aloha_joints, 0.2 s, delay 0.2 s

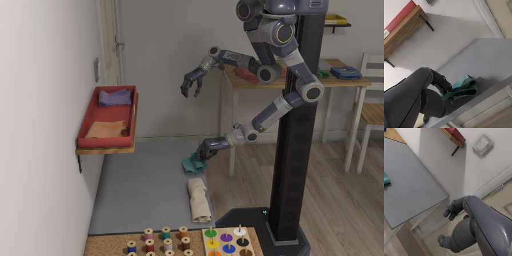R joints 45 -21 -4 114 44 -75 -72, 345 -243 203, 19 8 -98, 89 41 20, 39, tips 15 20 124, 24 74 125, 6 74 125, -10 41 66, -22 39 59. L joints 17 -33 -18 74 2 21 -13, 322 112 42, 45 -2 -89, -89 4 -45, 2, tips 16 -41 122, 23 -58 124, 6 -58 124, -10 -43 56, -22 -42 51. Torso joints 760. Base. Camera 515 1616 942, -8 -89 -44, -100 9 0
[0.297, -0.572, -0.318, 1.300, 0.042, 0.362, -0.224, 0.02, 0.016, -0.041, 0.122, 0.023, -0.058, 0.124, 0.006, -0.058, 0.124, -0.010, -0.043, 0.056, -0.022, -0.042, 0.051, 0.794, -0.370, -0.065, 1.991, 0.776, -1.305, -1.262, 0.41, 0.015, 0.020, 0.124, 0.024, 0.074, 0.125, 0.006, 0.074, 0.125, -0.010, 0.041, 0.066, -0.022, 0.039, 0.059, 0.760, 0.000, 0.000, 0.000]

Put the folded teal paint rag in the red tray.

[0.357, -0.611, -0.347, 1.533, 0.034, 0.037, -0.264, 0.00, 0.016, -0.049, 0.118, 0.023, -0.053, 0.122, 0.006, -0.051, 0.121, -0.010, -0.043, 0.056, -0.021, -0.041, 0.051, 0.794, -0.370, -0.065, 1.991, 0.776, -1.305, -1.262, 0.41, 0.015, 0.020, 0.124, 0.024, 0.074, 0.125, 0.006, 0.074, 0.125, -0.010, 0.041, 0.066, -0.021, 0.039, 0.059, 0.760, 0.000, 0.000, 0.000]
